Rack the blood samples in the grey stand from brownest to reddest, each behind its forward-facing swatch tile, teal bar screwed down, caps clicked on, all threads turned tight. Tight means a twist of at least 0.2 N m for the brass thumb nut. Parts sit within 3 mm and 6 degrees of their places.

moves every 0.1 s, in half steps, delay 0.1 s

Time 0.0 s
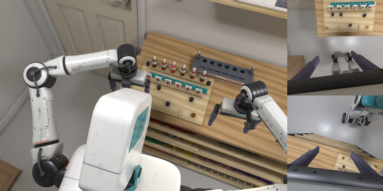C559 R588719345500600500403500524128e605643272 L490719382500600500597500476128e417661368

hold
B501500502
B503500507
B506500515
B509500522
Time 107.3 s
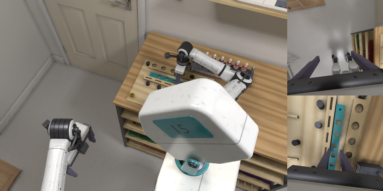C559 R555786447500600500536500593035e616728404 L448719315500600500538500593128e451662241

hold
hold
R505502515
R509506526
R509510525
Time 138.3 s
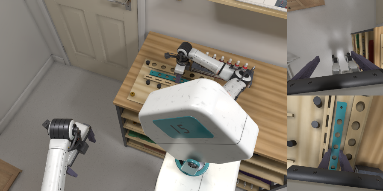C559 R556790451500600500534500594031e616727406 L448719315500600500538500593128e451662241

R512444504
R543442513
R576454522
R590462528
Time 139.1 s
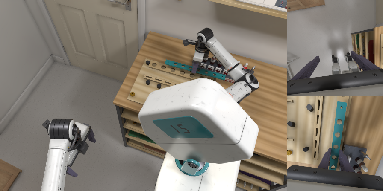C559 R583771460499600500535501594031e624724399 L448719315500600500538500593128e451662241

R593464531
R593468531
R595474530
R598484532499502498500
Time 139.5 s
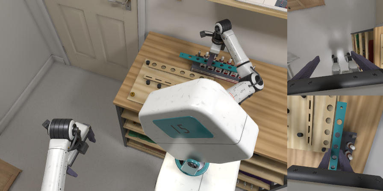C559 R601765465499600500535500594031e626721398 L448719315500600500538500593128e451662241

R596494532
R581502527
R560506521
R532506512
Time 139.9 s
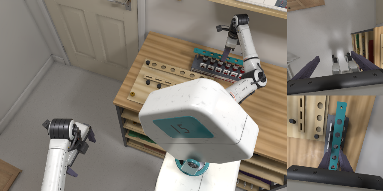C559 R623763472499600499536501593031e627714400 L448719315500600500538500593128e451662241

R510502505
R501500502502500499500
R500500500
R500500500500502500500
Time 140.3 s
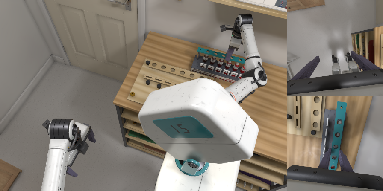C559 R626763473500600500536500593031e627714400 L448719315500600500538500593128e451662241

R498502501500504500500
R496504501
R498506501503502501500e497512499
R500508500
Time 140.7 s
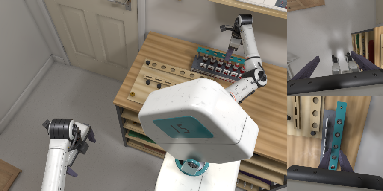C559 R625764473500600500538500593031e626716400 L448719315500600500538500593128e451662241

R500508500
R500506500
R500504500
hold
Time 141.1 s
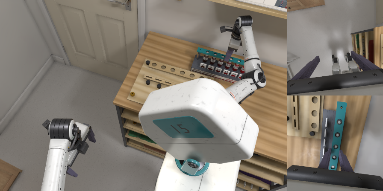C559 R625766473499600501538499592031e626716399 L448719315500600500538500593128e451662241

hold
hold
R500514500
R500528500
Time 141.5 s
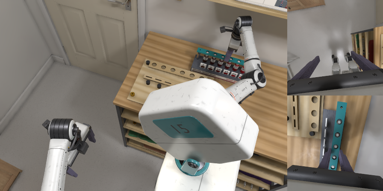C559 R625767473499600501538499592031e626717399 L448719315500600500538500593128e451662241

R500524500
R500512500500500500515
hold
R500502500
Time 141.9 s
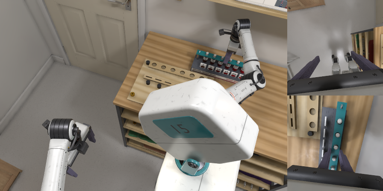C559 R626771473500600501538499592031e626718399 L448719315500600500538500593128e451662241

hold
hold
hold
R497494499
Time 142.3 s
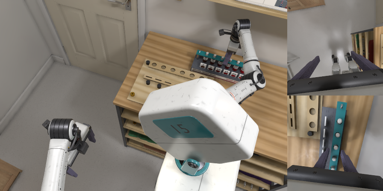C559 R626771473500600501538499592046e626718399 L448719315500600500538500593128e451662241

R493470498
R483446495
R452452483500498500500
R422476472498494501494
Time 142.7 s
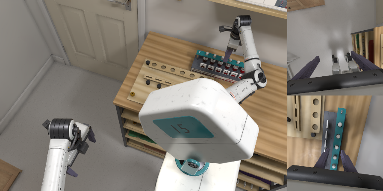C559 R622763472499600501538499592046e627716399 L448719315500600500538500593128e451662241

R408500466497492499500
R401512467498492501500
R401518465498492501500e489526500
R403518464498492501500e486526503
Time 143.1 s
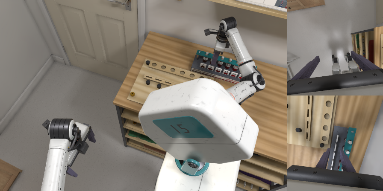C559 R599763464501600501532499595040e626721398 L448719315500600500538500593128e451662241

R401518465499492503500
R401518465499492503500
R401518465499492503500
R399518465499492503500
